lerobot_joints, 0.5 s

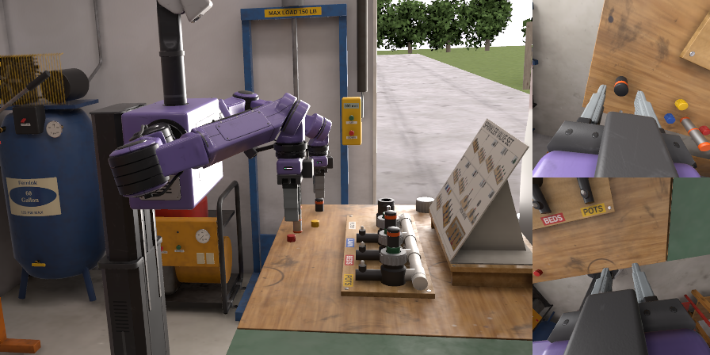R joints 109 81 85 126 -36 -123 89, 392 -311 186, 1 0 -100, 0 -100 0, 39. L joints 117 82 54 124 -63 -96 80, 402 335 58, 0 0 -100, 17 -98 0, 52. Torso joints 751. Base. Camera 535 -1516 553, -16 96 -23, 99 15 -4
{"right_j1.pos": 109.2, "right_j2.pos": 80.9, "right_j3.pos": 85.2, "right_j4.pos": 126.2, "right_j5.pos": -36.4, "right_j6.pos": -123.4, "right_j7.pos": 89.0, "right_grip.pos": 41, "left_j1.pos": 117.0, "left_j2.pos": 82.4, "left_j3.pos": 54.1, "left_j4.pos": 124.4, "left_j5.pos": -63.0, "left_j6.pos": -96.5, "left_j7.pos": 80.3, "left_grip.pos": 56, "t1.pos": 750.6, "forward.pos": 0.0, "left.pos": 0.0, "turn_left.pos": 0.0}

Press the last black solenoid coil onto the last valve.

{"right_j1.pos": 109.1, "right_j2.pos": 81.0, "right_j3.pos": 85.1, "right_j4.pos": 126.3, "right_j5.pos": -36.3, "right_j6.pos": -123.5, "right_j7.pos": 89.1, "right_grip.pos": 41, "left_j1.pos": 115.1, "left_j2.pos": 81.6, "left_j3.pos": 52.8, "left_j4.pos": 123.7, "left_j5.pos": -66.3, "left_j6.pos": -92.8, "left_j7.pos": 79.1, "left_grip.pos": 56, "t1.pos": 750.6, "forward.pos": 0.0, "left.pos": 0.0, "turn_left.pos": 0.0}
